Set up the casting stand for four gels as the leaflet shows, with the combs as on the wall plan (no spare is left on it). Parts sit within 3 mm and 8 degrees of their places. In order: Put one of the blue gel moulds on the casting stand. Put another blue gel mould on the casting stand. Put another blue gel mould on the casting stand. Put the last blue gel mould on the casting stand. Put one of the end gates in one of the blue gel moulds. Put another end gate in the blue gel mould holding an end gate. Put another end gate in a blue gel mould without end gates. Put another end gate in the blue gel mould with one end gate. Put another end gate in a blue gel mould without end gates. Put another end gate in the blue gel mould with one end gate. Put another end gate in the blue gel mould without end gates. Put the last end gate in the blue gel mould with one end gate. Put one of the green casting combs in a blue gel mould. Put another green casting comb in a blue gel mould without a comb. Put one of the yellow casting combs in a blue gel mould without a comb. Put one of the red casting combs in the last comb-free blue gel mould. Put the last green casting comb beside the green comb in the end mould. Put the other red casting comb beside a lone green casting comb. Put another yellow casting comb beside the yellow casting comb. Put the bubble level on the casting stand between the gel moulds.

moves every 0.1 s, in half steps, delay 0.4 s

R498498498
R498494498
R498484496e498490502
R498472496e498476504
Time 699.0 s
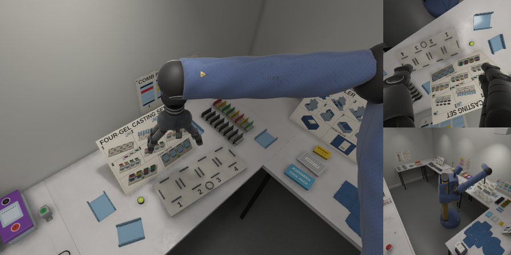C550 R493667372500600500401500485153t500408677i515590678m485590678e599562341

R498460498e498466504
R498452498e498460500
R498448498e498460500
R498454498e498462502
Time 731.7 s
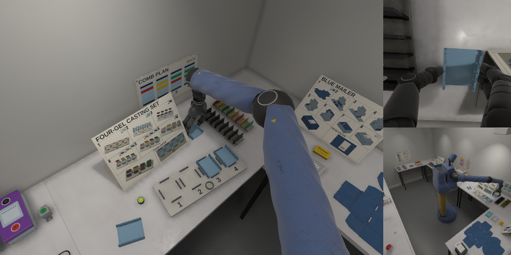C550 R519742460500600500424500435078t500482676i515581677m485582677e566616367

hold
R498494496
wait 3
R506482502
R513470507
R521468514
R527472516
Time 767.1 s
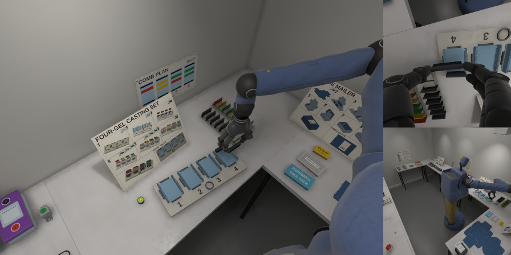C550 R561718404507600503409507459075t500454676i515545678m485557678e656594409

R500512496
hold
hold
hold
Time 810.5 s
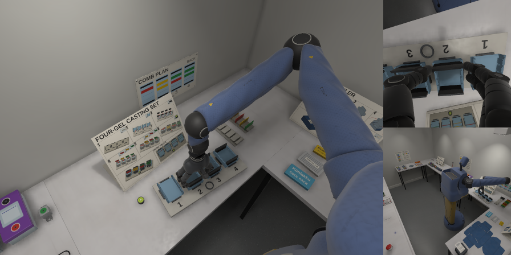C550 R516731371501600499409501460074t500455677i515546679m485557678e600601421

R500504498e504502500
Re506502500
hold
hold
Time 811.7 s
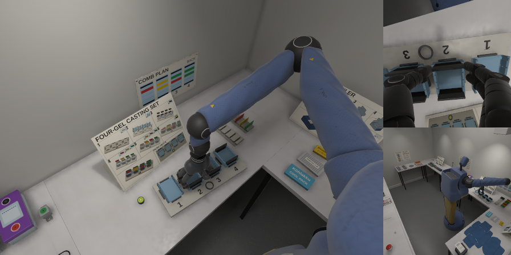C550 R516734371501600499409500460076t500453677i515546679m485557678e599602421

Rt500491500m500503500
Rt500493499i500504499m500500499
R498492498m500496500
R498472498m500494500
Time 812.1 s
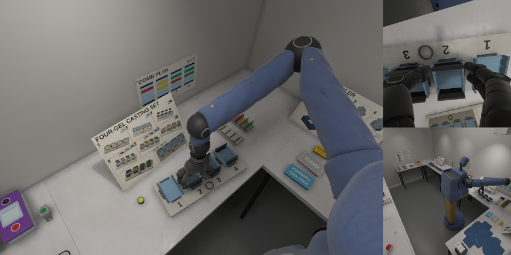C550 R516734371500600499409500460086t500449677i515552679m485562678e599602421

R502452504m500494500
R506436527
R512436553500498500500e559456493
R518460582500496500500e565468491
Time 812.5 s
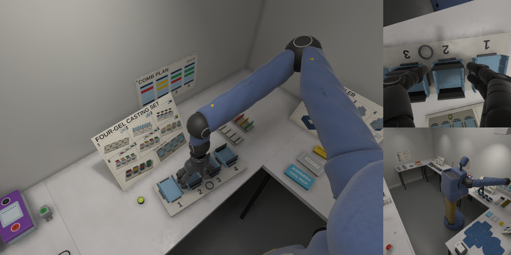C550 R516731371500600499409500460091t500444677i515554678m485559678e600600421

R522484602500496500500m500499500
R523496610500496498500
R523498610502496498500
R521498610502496500500e542502495
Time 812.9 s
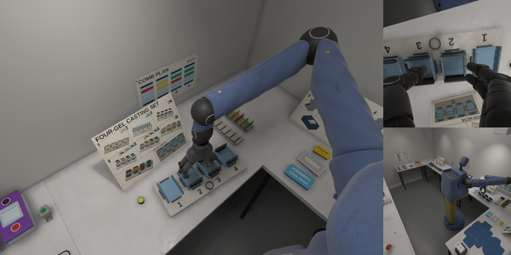C550 R518720383500600499409499458089t500443676i515554678m485555678e611592419

R521496610504496500500e535498495
R524496608504496500500e524502496
R524498608502496500500e518508497
R523498610502496500500e510506499
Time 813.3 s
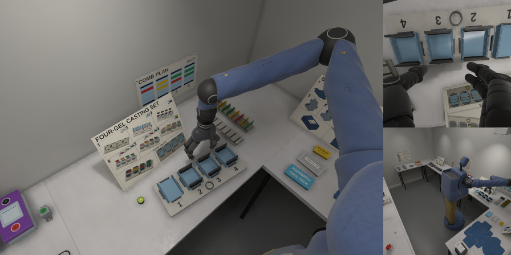C550 R524719409500600498411499455089t500443676i515554678m485555678e623592418

R524498608502496500500e502506500
R522496608504496500500e500502500
R522498608504496500500e492502501
R522498608504496498500
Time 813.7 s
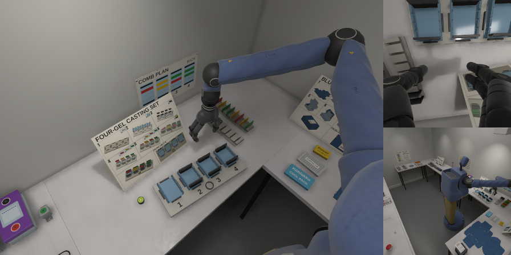C550 R529719434500600498412499452089t500443676i515554678m485555678e628592417

R522498608504496498500
R520504602502496500500
R519512590502496500500
R513524567
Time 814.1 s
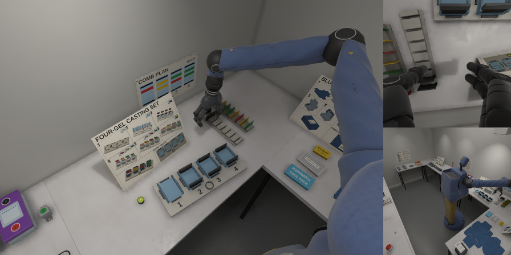C550 R535719459500600499414499449089t500443676i515554678m485555678e626592417

R509534541
R505534516e484522505
R500524500
hold
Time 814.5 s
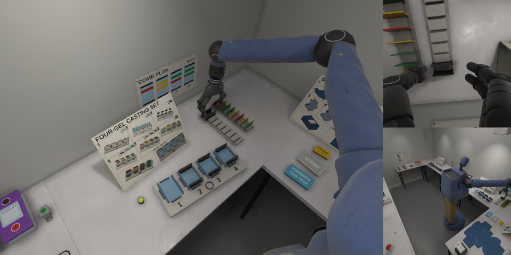C550 R539724481500600499415499447089t500443676i515554678m485555678e620596419

R498500496
hold
hold
R498510496t500497500i500503500m500503500
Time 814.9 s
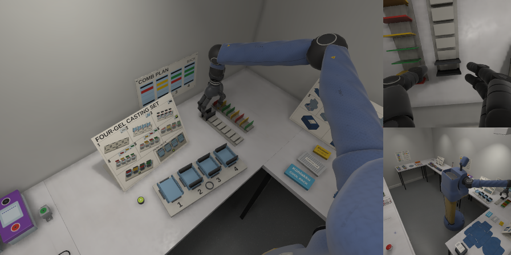C550 R540728482500600499415500447089t500443676i515554678m485555678e619598419

R498522494
R498528496t500498500e496534504
R498528498e502544504
R500526496e498538504
R500516496
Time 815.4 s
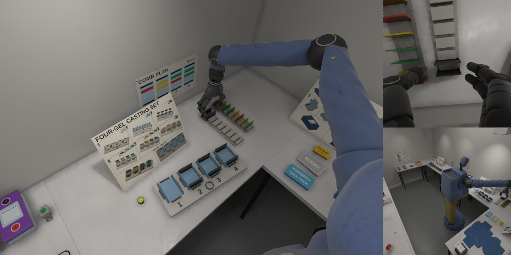C550 R539731482500600500415500447091t500442676i515556678m485556678e618600420

R500506496
hold
hold
Rt500513500i500488500
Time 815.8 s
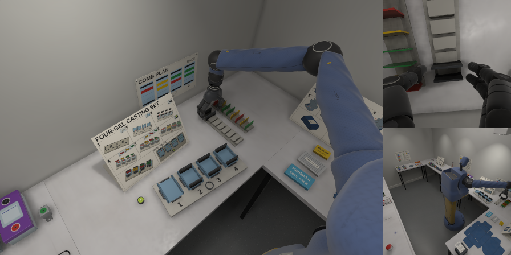C550 R539737482500600500415500447094t500441676i515557678m485557678e618606420

hold
Ri500488500
Ri500490500
Rt500503500i500490500
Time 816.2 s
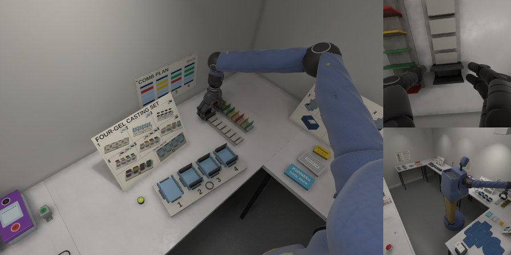C550 R539738482500600500415500447085t500448677i515552678m485557678e618606420

Rt500505500i500489499
Rt500507499i500488498
Rt500509499i500487498
Rt500511499
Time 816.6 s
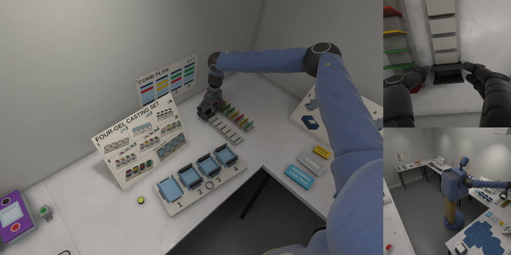C550 R539738482500600500415500447077t500452677i515544678m485557678e618606420

Rt500513499
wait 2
R498474498
R498448496
R497418490
R494402475
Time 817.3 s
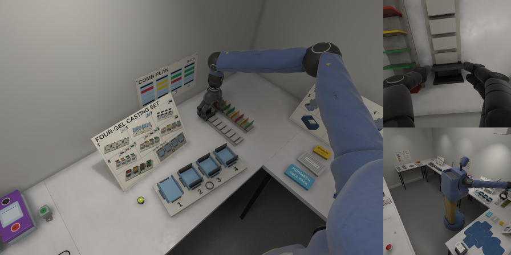C550 R539738482500600500415500447075t500454677i515545678m485557678e618606420

R482416442500502498500e515462493
R471448407500504498500e510472495
R462474391500504498500e502488498
R459490386e496496500
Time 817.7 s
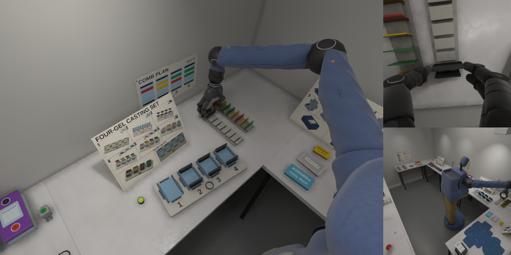C550 R539722479500600500415500447075t500454677i515545678m485557678e623599419

R455500388498504498500
R448500390498504498500
R444498391500504498500
R440496391500504498500e447496506
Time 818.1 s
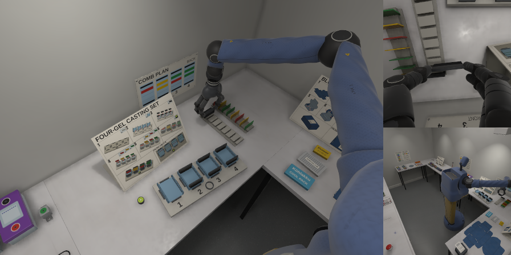C550 R531715457501600501414502449075t500454677i515545678m485557678e625593418

R438498393498504498500e430470502
R436498395498502498500e424470500
R436496397498502498500e426488500
R436496399498504498500e426500500
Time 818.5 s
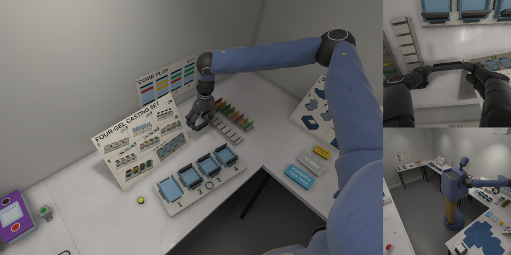C550 R521715437503600502412503452075t500454677i515545678m485557678e617593419

R436496399500504500500e424508500
R434498399500504500500e420508498
R432498398498504498500e401478486
R432498396498504498500e391470477
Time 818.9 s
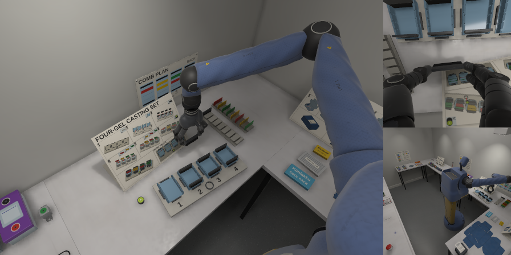C550 R505715411505600502411505455075t500454677i515545678m485557678e600588419

R435500403e407490481
R443510411500502500500e417512483
R461528437
R477542462
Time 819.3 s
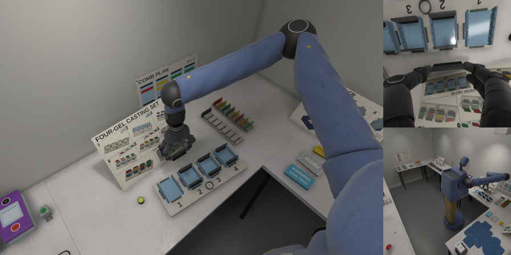C550 R492716391506600502410507457075t500454677i515545678m485557678e577584415

R491540483
R498530494
R500514498
hold
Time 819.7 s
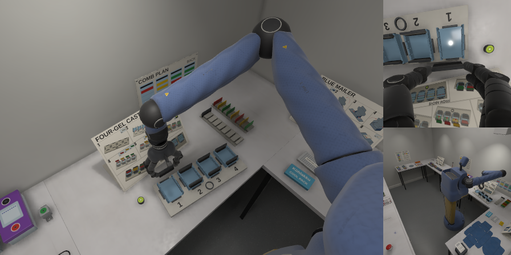C550 R480722374507600503409507459075t500454677i515545678m485558678e562588413

hold
hold
R498502496500502498500
R500506496502502498500
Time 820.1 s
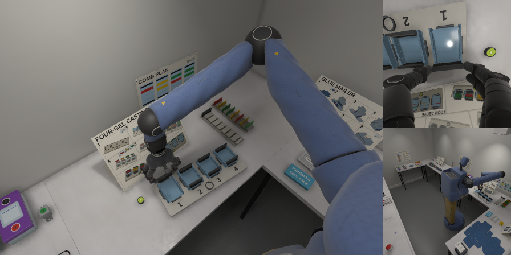C550 R480726374507600502409507459075t500454677i515545678m485558678e561592413

R500506496
R500504498
R498502498
R496502496
R498502496500500502500
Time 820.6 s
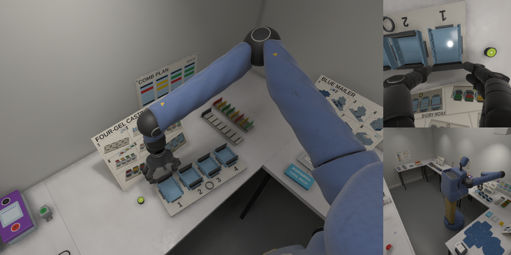C550 R480727374507600503409508459075t500454677i515545678m485558678e560593413

R500502498498500504500
R502504498496500506500
R504508500495500508500
R504510500495500508500e529514510
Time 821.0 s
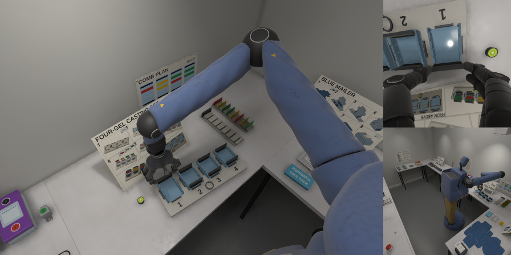C550 R480729374507600503409507459075t500454677i515545678m485558678e560594413

R502508498
R500508498498500502500
R498510498
R500508498
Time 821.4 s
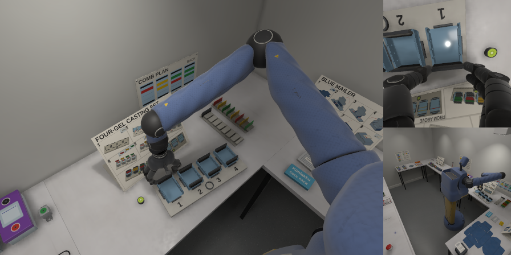C550 R480730374503600500409502459075t500454677i515545678m485558678e566596415

R500506498
R500504498
hold
hold
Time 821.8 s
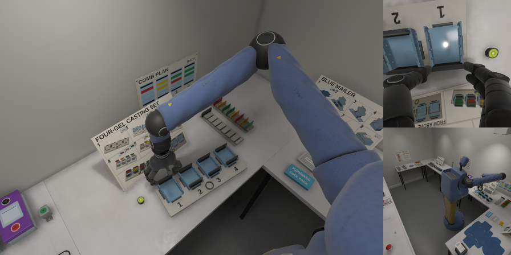C550 R481733374501600498409500459075t500454677i515545678m485558678e566598416

Rt500499500i500495500
Rt500500499i500499500
Rt500499500i500501500m500501500
Rt500499500i500502500m500503500
Rt500497500i500503500m500504500
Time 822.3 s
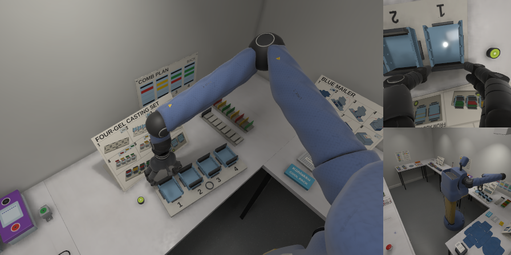C550 R481734374501600498409500459076t500453677i515546679m485558678e566598416

Rt500494500i500507500m500506500
Rt500492500i500507500m500503500
Rt500494500m500499500
R498490496t500497500m500495500
R500470496m500494500
R506450504m500494500
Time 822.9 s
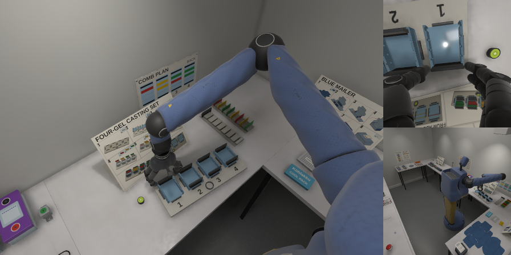C550 R481734374501600498409500459090t500445677i515553679m485563678e567598416

R524434522e546454504
R547436542e572456508
R567460563502498500500e591472511
R580484577500496500500e603488512
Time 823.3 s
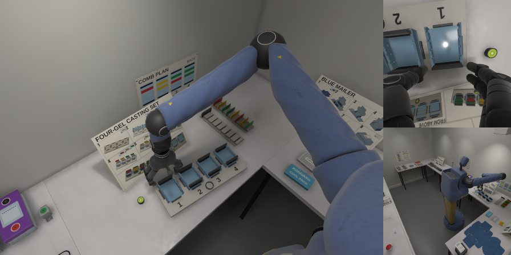C550 R482727375501600498409500459089t500444677i515554679m485556678e569595416

R586496579500496500500e604498508
R584498581500496498500e602502506
R582498583502496498500e596502502
R577496586502496500500e591500497
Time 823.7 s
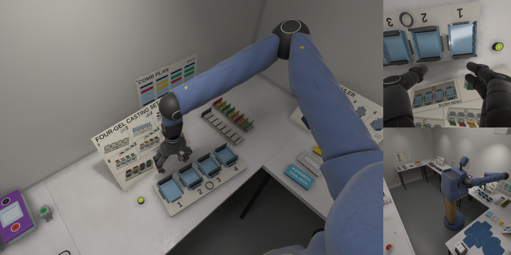C550 R495719388500600499409500458088t500444677i515554679m485555678e588587418

R571498590
R563496597502498498500
R556498601502496498500e551502494
R546498606502496498500
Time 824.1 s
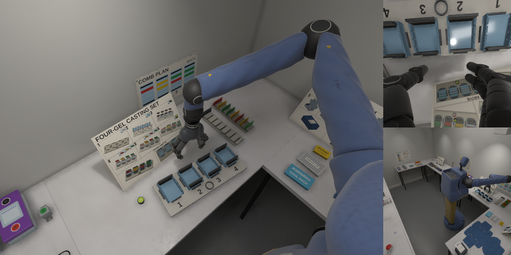C550 R514720407500600499411499455088t500444677i515554679m485555678e611587418

R536498609502496500500
R527496610502496500500
R519496614e488502503
R511496615502496498500e477512506
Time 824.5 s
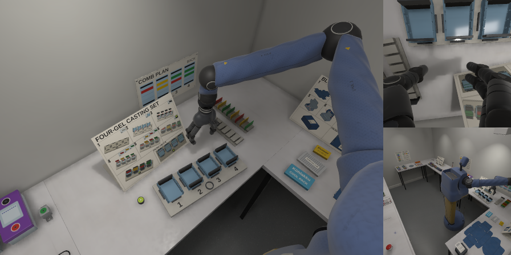C550 R527719431500600499412500452088t500444677i515554679m485555678e623587417

R507496615e475534510
R505500615504496500500
R503502611504496500500
R504510599
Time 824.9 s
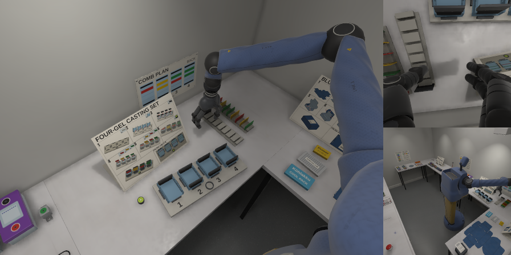C550 R532719457500600498414499450088t500444677i515554679m485555678e623589417

R502524576
R500534548504498500500
R498532520
R496524502
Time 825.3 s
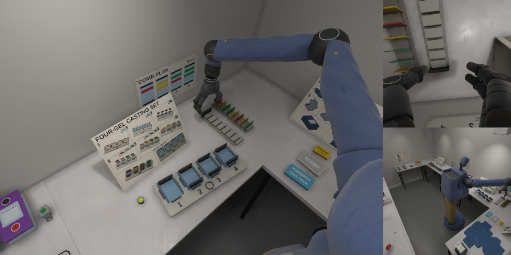C550 R533721482500600499415499448088t500444677i515554679m485555678e614595419

R496510496
hold
hold
hold
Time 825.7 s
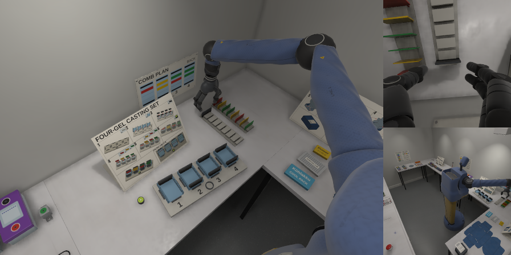C550 R534728489500600500415500447088t500444677i515554679m485555678e609600420

R498510496t500497500i500503500m500502500
R498522494e494536504
R498528494m500502500e490546505
R500528496e490532503
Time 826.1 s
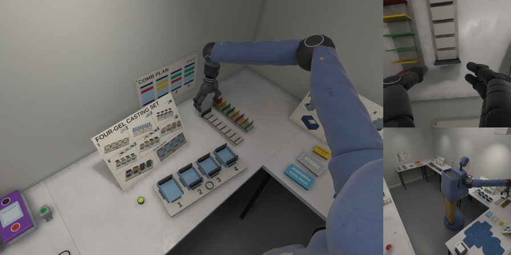C550 R533728489500600500415500447088t500444677i515554679m485555678e610600420

R500524498e488522501
R500516496
R498500498
hold
